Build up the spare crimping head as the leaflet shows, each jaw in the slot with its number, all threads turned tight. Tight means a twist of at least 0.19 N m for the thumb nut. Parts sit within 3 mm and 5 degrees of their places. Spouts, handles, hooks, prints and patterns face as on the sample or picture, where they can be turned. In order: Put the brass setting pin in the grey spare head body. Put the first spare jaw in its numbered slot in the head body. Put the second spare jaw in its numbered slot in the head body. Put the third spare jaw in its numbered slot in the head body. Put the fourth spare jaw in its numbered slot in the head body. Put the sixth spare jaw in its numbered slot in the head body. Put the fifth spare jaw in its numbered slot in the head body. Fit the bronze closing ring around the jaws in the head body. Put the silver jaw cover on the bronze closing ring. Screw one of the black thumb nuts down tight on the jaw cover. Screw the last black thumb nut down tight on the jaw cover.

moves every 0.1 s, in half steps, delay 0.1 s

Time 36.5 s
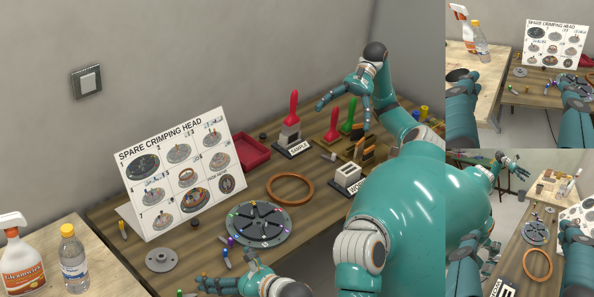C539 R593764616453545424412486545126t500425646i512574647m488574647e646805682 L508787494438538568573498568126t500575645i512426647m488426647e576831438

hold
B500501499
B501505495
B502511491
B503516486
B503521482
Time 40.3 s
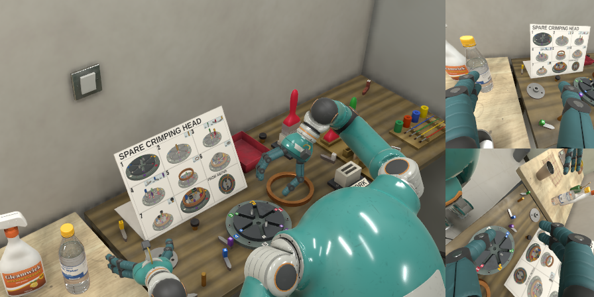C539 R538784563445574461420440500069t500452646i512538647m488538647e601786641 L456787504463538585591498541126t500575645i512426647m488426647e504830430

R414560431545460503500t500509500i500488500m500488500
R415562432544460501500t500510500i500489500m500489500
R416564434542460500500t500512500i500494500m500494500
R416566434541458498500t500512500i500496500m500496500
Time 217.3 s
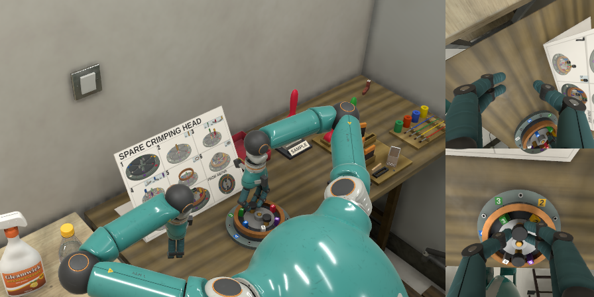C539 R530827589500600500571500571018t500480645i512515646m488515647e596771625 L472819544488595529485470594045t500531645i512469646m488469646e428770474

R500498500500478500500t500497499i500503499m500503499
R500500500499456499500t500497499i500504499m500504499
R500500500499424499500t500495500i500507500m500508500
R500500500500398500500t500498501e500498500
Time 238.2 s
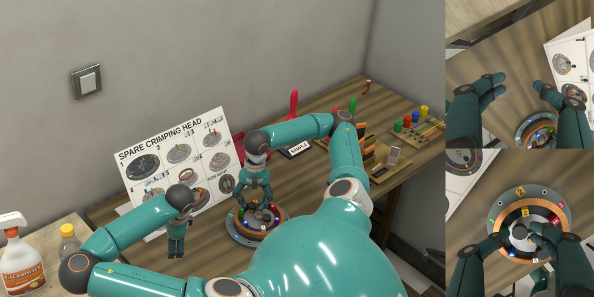C539 R530827589501600499600499510033t500475645i512524646m488525646e594779625 L472819544488595529485470594045t500531645i512469646m488469646e428770474

R500500500500476500500
hold
hold
Rt500503500i500497500m500496500
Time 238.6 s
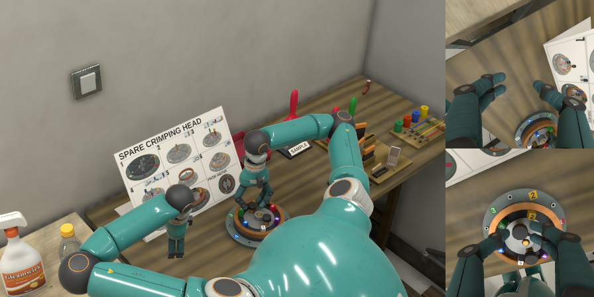C539 R530827589501600499592500539033t500475645i512524646m488525646e594780625 L472819544488595529485470594045t500531645i512469646m488469646e428770474

R500500500500502500500
R500500500500506500500t500504500i500496500m500496500
R500500500500516500500t500504501i500496501m500496501
R500500500500552500500m500496501
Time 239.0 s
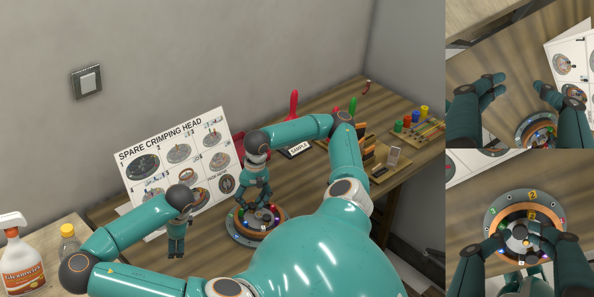C539 R530827589501600499594500535025t500478645i512521646m488521646e594780625 L472819544488595529485470594045t500531645i512469646m488469646e428770474

R501500501500590500500t500504500i500496500m500495500e504486499
R501500501500608500500t500499500i500495500m500494500
R501500501500610500500i500495500m500498500
R500500500500610500500t500507498i500496499m500495498
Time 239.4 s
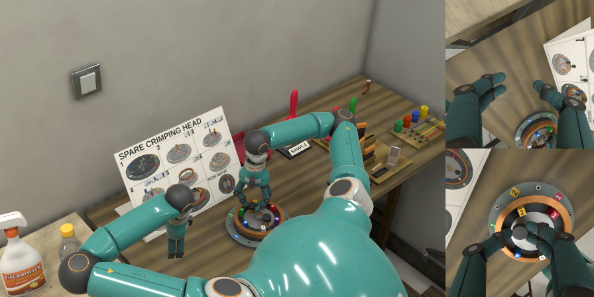C539 R530827589501600499595499470021t500478646i512517647m488517648e595778625 L472819544488595529485470594045t500531645i512469646m488469646e428770474

R500500500500610500500t500521492i500489495m500486494
R499500499500612500500t500529486i500482491m500479490
R499500499500610500500t500528486i500481491m500478490
R499500499500612500500t500523489i500485494m500481492e500490500
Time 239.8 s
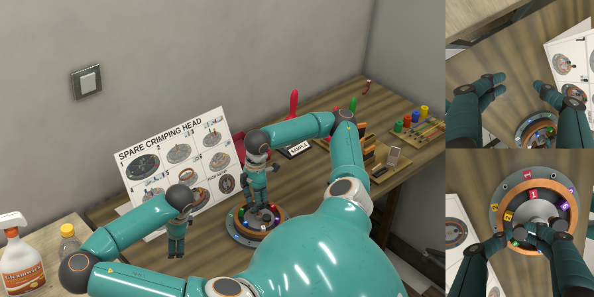C539 R530827590501600499542499409017t500482645i512515646m488516647e595778625 L472819545488595529485470594045t500531645i512469646m488469646e428770474

R499498499500612500500t500526487i500483492m500479490
R499498499500612500500t500529485i500480491m500476489
R499498499500610500500t500530484i500479490m500475488
R499498499500610500500
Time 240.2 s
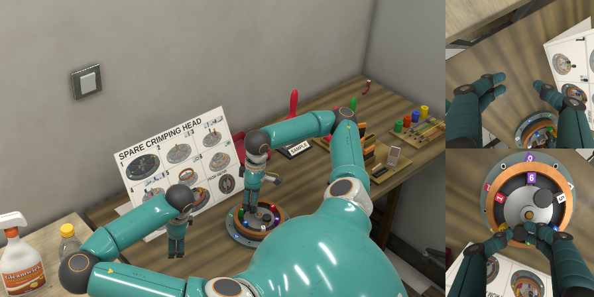C539 R530828589501600499470500404016t500482645i512514646m488516647e595776625 L472819544488595529485470594045t500531645i512469646m488469646e428770474

R497498500500612500500e503488500
R497498500500610500500
R497498500500612500500
R499498501500612500500
